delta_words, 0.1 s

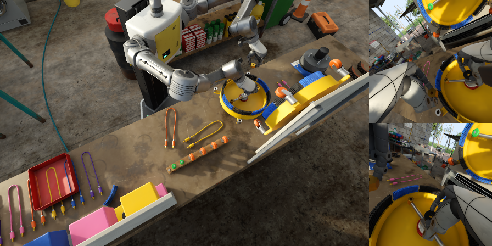R 379 893 661, 17 95 25, 85 -1 -53, 15, tips 16 29 123, 18 72 124, 7 48 68, -11 47 60. L 409 807 784, 0 100 0, -89 0 45, 10, tips 16 -32 134, 17 -68 135, 7 -48 68, -11 -47 60. Base. Camera 1024, 0 90 44, 100 0 0

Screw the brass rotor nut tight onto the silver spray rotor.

R right 1 down 9 tipnear 1 close 15t502507498i501494498m500500500r500500500 L close 10t503481494i503517494m500501500r500501500 B500500500
